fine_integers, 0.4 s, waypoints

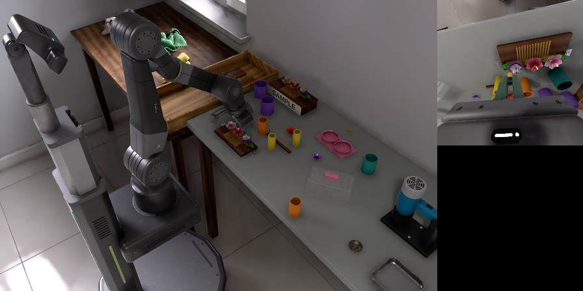R 438 -36 88, 32 -4 -95, 10 100 -1, 10. Base. Camera -240 -916 1068, 39 62 -69, 82 -57 -5
43762,-3630,8789,1354,28078,-354,975,0,0,0

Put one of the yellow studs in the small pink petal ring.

44288,5495,8260,-949,28080,178,0,-14,-22,1
